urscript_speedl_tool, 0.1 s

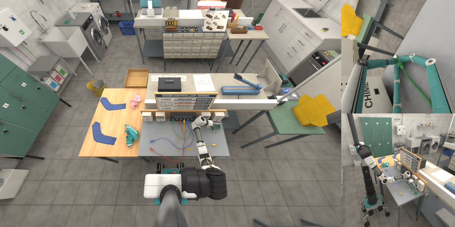R 524 1153 481, 84 55 0, -55 84 0, 7, tips 0 -7 196, 11 3 199, -12 3 198. Base. Head 0 60. Camera 2020, 0 87 49, 100 0 0

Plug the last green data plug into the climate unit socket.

speedl(in_tool([0.019, -0.048, -0.077, -0.01, -0.35, -0.30]), a=5)
rq_move(226)
set_thumb([0.000, 0.000, 0.000])
set_index([0.000, 0.000, 0.000])
set_middle([0.000, 0.000, 0.000])
set_base([0.000, 0.000, 0.00])
set_head([0.00, 0.00])
